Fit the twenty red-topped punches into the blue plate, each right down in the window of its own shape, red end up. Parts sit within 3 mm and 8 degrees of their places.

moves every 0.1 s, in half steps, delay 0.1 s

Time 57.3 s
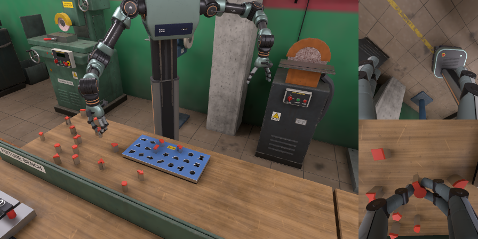C531 R406656482500600500588500453010t500486645i512513647m488514646e393595560 L623632583500600500406500467126t500575645i512426647m488426647e622544657

R594488479500592500500
R595496480499592497500
R593498480499590497500
R593498480498590499500
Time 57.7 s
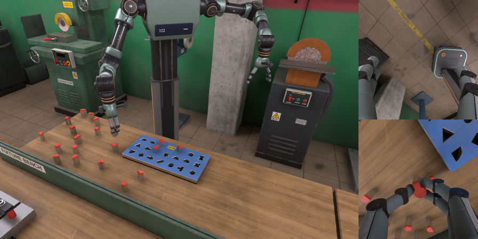C531 R428652477501600499535499406010t500486645i512513647m488514646e413601554 L623632583500600500406500467126t500575645i512426647m488426647e622544657

R595498480500592500500
R593498480500592500500
R593498480498592499500
R587500481498586499500
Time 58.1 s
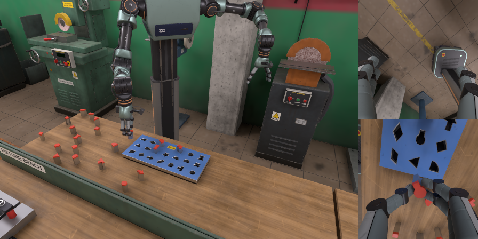C531 R448652472500600499471499404010t500486645i512513647m488514646e430601549 L623632583500600500406500467126t500575645i512426647m488426647e622544657

R579504483500578500500
R555518487499556502500
R535534493498536499500
R513536499498516499500
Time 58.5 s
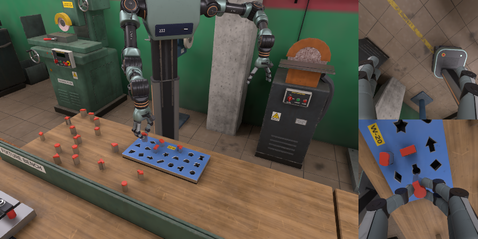C531 R463655468499600499430498428010t500486645i512513647m488514646e441598546 L623632583500600500406500467126t500575645i512426647m488426647e622544657

R500526500
R497512501
hold
hold
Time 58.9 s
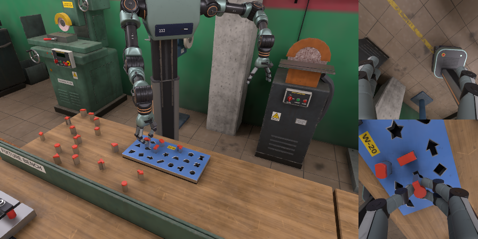C531 R464660468499600499427498432010t500486645i512513647m488514646e442597546 L623632583500600500406500467126t500575645i512426647m488426647e622544657

R498498503
hold
R498502503
R498506503498502499500
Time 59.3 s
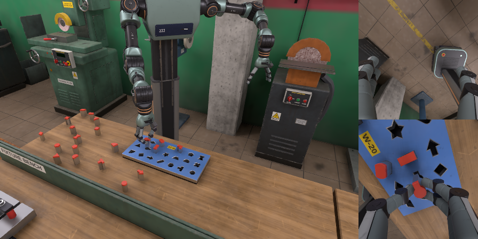C531 R464660468499600499427498431010t500486645i512513647m488514646e442597546 L623632583500600500406500467126t500575645i512426647m488426647e622544657

R498510503
R498510503
R499508502498500499500
R499508502
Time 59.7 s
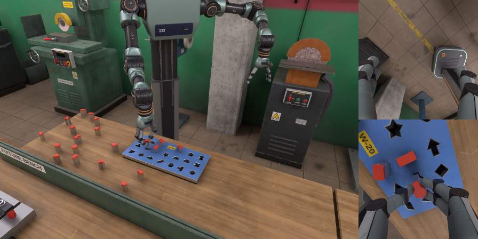C531 R464663468500600498427498432010t500486645i512513647m488514646e442598546 L623632583500600500406500467126t500575645i512426647m488426647e622544657

R498510503
R496512502
R497514501
R497514501
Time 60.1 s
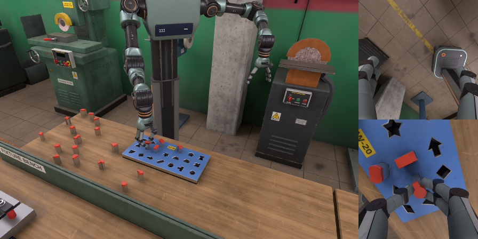C531 R464666469500600497427498432010t500486645i512513647m488514646e442598546 L623632583500600500406500467126t500575645i512426647m488426647e622544657

R499510502
R498506503
hold
hold
R497500501t500505498i500496498m500496498
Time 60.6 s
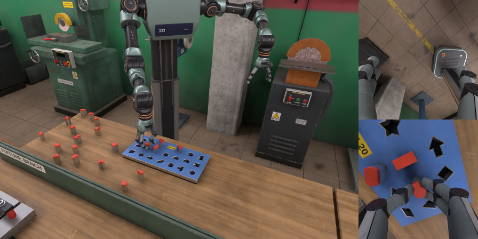C531 R464668469500600497427498432010t500486645i512513647m488514646e442598546 L623632583500600500406500467126t500575645i512426647m488426647e622544657

Rt500499500i500499500m500499500
Rt500498500i500502500m500502500
Rt500497500i500503500m500503500
Ri500503500m500503500
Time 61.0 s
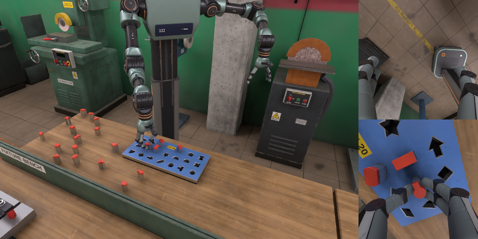C531 R464668468500600497427498432014t500484645i512515647m488516646e442598546 L623632583500600500406500467126t500575645i512426647m488426647e622544657

hold
Rt500499500i500502500
Rt500499500
R498490503t500499500
R498476503t500499500
R493460503t500491500i500508500m500508500
